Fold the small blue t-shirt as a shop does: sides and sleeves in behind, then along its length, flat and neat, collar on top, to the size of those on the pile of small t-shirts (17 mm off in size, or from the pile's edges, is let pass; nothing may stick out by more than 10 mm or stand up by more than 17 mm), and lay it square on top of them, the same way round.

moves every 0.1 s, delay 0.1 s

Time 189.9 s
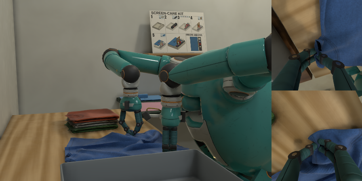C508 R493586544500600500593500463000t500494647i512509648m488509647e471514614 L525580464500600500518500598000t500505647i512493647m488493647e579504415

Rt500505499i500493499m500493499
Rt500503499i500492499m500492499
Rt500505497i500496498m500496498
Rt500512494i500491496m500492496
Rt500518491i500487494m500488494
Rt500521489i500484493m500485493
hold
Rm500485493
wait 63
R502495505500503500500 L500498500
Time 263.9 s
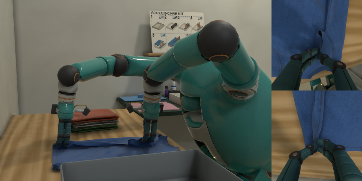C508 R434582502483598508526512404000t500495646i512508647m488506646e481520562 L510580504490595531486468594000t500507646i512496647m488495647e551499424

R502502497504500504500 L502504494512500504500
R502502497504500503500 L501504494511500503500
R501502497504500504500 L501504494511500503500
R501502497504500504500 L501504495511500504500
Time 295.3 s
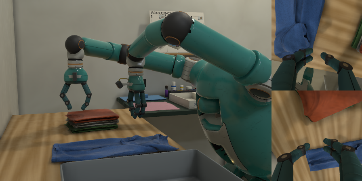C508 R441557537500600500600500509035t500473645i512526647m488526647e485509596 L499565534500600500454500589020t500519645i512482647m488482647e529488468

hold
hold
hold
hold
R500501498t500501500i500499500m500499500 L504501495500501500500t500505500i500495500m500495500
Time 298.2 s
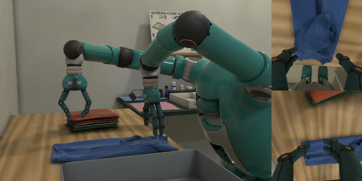C508 R443562523501600496598500520034t500474645i512525647m488525647e485513586 L515572515505600501471500596104t500561645i512440647m488440646e535490447

R500502495499499499500 L503505497501502500500
R501502495 L502504497500502500500
R501502494500498500500 L502505497500502499500
R501501494 L501505498500502499500
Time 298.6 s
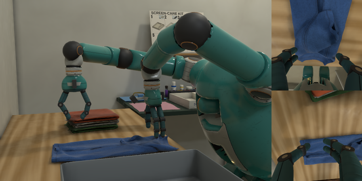C508 R443563521502600495598499522034t500474645i512525647m488525647e485513584 L516574513506600502473500596104t500561645i512440647m488440646e535492445

R501501495499499500500 L501505498
L501503499500501500500
R500501499
hold
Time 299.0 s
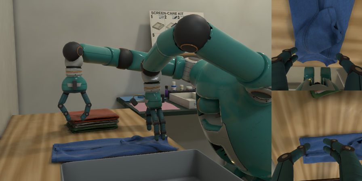C508 R443563519502600495597500523034t500474645i512525647m488525647e485514583 L517576513506600502475500597104t500561645i512440647m488440646e535492445

hold
L497507499
L495514499500500501500
L495516499
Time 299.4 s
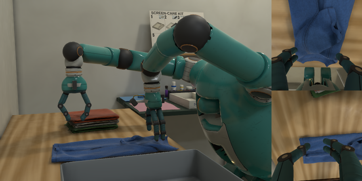C508 R443563519502600494597500523034t500474645i512525647m488525647e485514583 L516578512506600502475500597104t500561645i512440647m488440646e534494445

L496513499501500502500
L498510500
L499508500
L499507500
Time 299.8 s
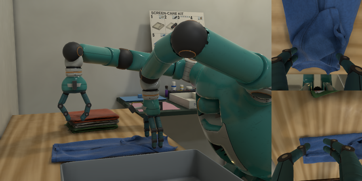C508 R443563519502600495597500523034t500474645i512525647m488525647e485514583 L515583512504600503475498597104t500561645i512440646m488440646e533497445

L500506500
L500504500
L500503500
hold
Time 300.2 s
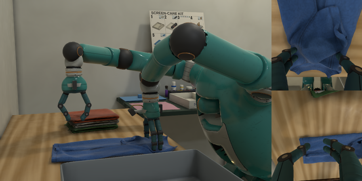C508 R443563519502600494597500523034t500474645i512525647m488525647e485514583 L514585512504600503475498597104t500561645i512440646m488440646e532498445

hold
L501502499500500499500
L503502500
L505502501501500499500
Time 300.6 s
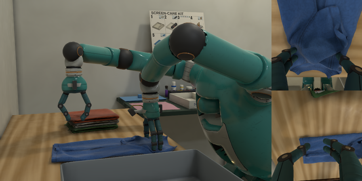C508 R443563519502600494597500523034t500474645i512525647m488525647e485514583 L515585512505600502475499597104t500561645i512440646m488440646e532498446

L507501502i500501501
L509502502501500499500e501498499
L510502502501500499500e501497500
L511502503501500498500
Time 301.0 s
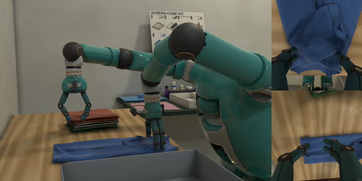C508 R443563519502600495597500523034t500474645i512525647m488525647e485514583 L517585513506600502475499597105t500561645i512439646m488440646e532496446

L512502503m500500501
L512502503502499499500
L511502503502499499500i500503501
L510502502
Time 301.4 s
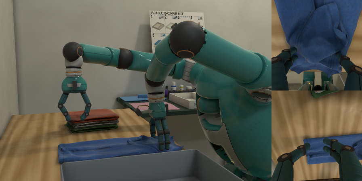C508 R443564519502600495597500523034t500474645i512525647m488525647e485514583 L522585514507600502475499597105t500561645i512439646m488440647e532496446

L509502502502500498500
L509502502i500504501
L509502502m500500499
L509502503501500499500
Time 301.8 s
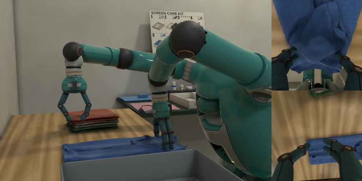C508 R443564519502600495597500523034t500474645i512525647m488525647e485514583 L525585515508600503475499597105t500561645i512439646m488440647e533496446

L509502503501500498500
L509502502i500504501
L509502502502499499500
L509502502502499499500
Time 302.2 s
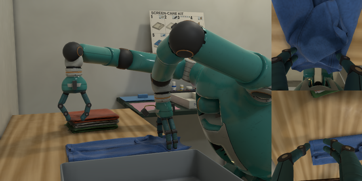C508 R443563519502600495597500523034t500474645i512525647m488525647e485514583 L529585516510599503475500597104t500561645i512440646m488440646e532496447

L509502502i500504501
L506502502502500499500
L503502501
hold
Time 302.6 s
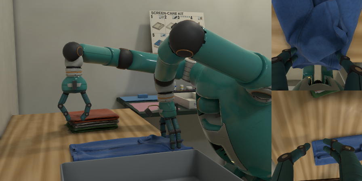C508 R443563519502600494597500523034t500474645i512525647m488525647e485514583 L531585517511599504475499597104t500561645i512440646m488440646e532496447

hold
hold
L501495500
L501487500e506492497
L500481500e508488496
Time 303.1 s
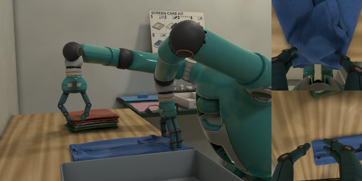C508 R443564519502600495597500523034t500474645i512525647m488525647e485514583 L531583517511599504475499597103t500561645i512442647m488440646e533494446

L499480500t500496500i500504500m500505500
L497480499500498501500t500495500m500506500
L495480498499496502500i500503499m500506500
L492480497498495502500t500497500
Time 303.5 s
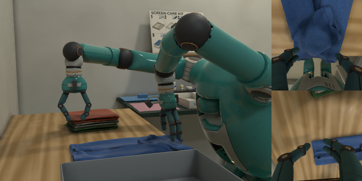C508 R443563519502600494597500523034t500474645i512525647m488525647e485514583 L531575516510599505473498596095t500558645i512446647m488445646e537489445

L488480496498495502500t500497500
L484479494498496502500t500497501i500503501m500504501
R500500500 L482479492499496502500t500498500i500500501m500501500
L480480491499495503500i500499500
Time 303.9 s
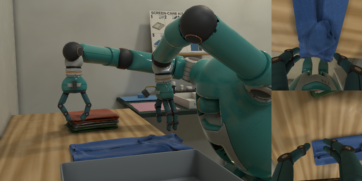C508 R443563519502600494597500523034t500474645i512525647m488525647e485514583 L525566514506600502467500594089t500554646i512448647m488448647e540486443

L479481491498495503500e507491499
L486488495m500499500e504493501
hold
hold
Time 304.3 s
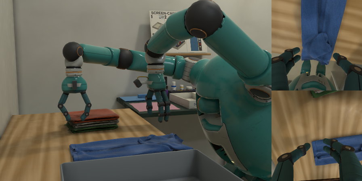C508 R443563519502600495597500523034t500474645i512525647m488525647e485514583 L518560511503600501462500592089t500554645i512447647m488448646e542483443

hold
R500502498 L491499490500493500500t500492500i500508500m500509500
R500504496500499500500 L481498480501486500500t500488500i500512500m500512500
R500505494500499499500 L477498476501483500500i500512500m500512500
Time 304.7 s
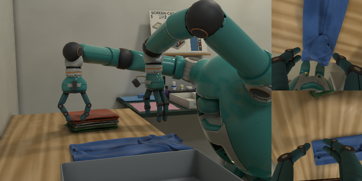C508 R443564518502600494597500524034t500474645i512525647m488525647e485514583 L514559507503600502453500588076t500547645i512453647m488454646e543484440

R500505494500499499500 L478499477500483501500t500494500i500512500m500512500
R500505495 L478499479500483501500t500496500i500512500m500512500
R500505496500499499500 L478499479500483501500t500496500i500512500m500512500e505501493
R500505495 L478499479501484500500t500490500i500511500m500510500e504501495
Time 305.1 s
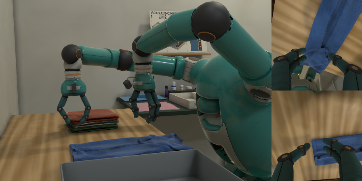C508 R443566516503600494597498525034t500474645i512525647m488525647e485515580 L505559498502600503432499573055t500540645i512467647m488468647e545486436

R500505495 L478499481501484500500t500488500i500505500m500505500
R500504495499499499500 L478499482500483501500t500489500i500504500m500504500
R499504495 L478500484500483501500t500497499i500505499m500505499
R500505495 L478500485500483501500t500497500i500502500m500501500
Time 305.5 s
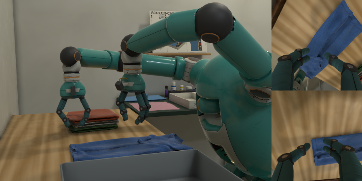C508 R443568514505600494596497526034t500474645i512525647m488525647e485517577 L495558490500600504416498555037t500528645i512474647m488475646e546487435

R500505495 L478500486500483501500t500495499i500503499m500503499
R500505495500499499500 L478500488501484501500t500490498i500506499m500506499
R500505495 L478500491501484500500t500500501i500499500m500499500
R500505495 L478501492501486499500t500503501m500497501
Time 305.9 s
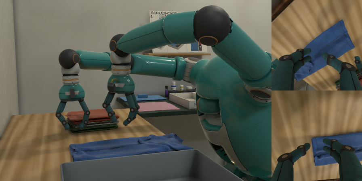C508 R443570512506600494596496527034t500474645i512525647m488525647e486518574 L485558485499600505405497532027t500522644i512478646m488479646e543489436

R499504495499500499500 L477502493501488499500e490503510
R500504495 L477505493501488499500
R500504495500499499500 L477506493501488499500
R500505495 L478509493501488498500
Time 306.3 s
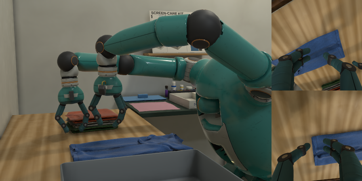C508 R443572510507600493596495528034t500474645i512525647m488525647e486519571 L476560482500600507401499514034t500526645i512475646m488475647e539491440

R500505495500499500500 L478510493501489498500
R500505495499499500500 L479512494501489498500
R499504495499499499500 L479514494501488499500
R500504495 L479515494501488499500
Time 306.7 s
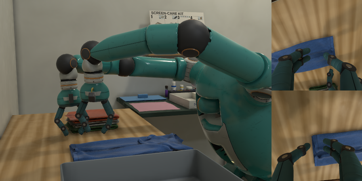C508 R443574507508599493595495529034t500474645i512525647m488525647e487521568 L466565479502600509400502497034t500526645i512475646m488475647e533497445

R500505495 L479516494501489498500
R500505495500500499500 L479517495501489498500
R500505495500499499500 L479518495501488499500
R500505494 L479519495501488499500
